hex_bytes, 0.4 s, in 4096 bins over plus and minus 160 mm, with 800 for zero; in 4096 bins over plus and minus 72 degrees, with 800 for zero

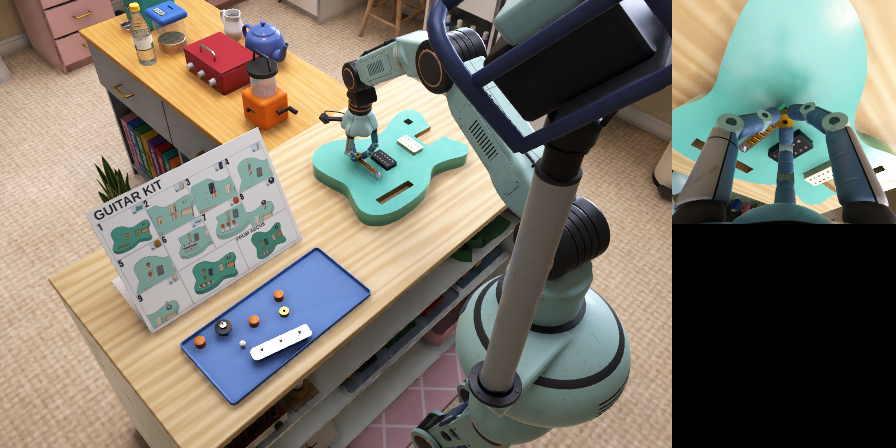R 70 1033 1204, 0 100 1, 55 0 83, 14, tips 0 -14 146, 15 5 146, -12 10 147. Base. Camera 1105, 1 74 68, 100 -1 0

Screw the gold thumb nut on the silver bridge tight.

8048048007FF8038B7DBF8008008007F881F7FF7FC7DD7EC800800800
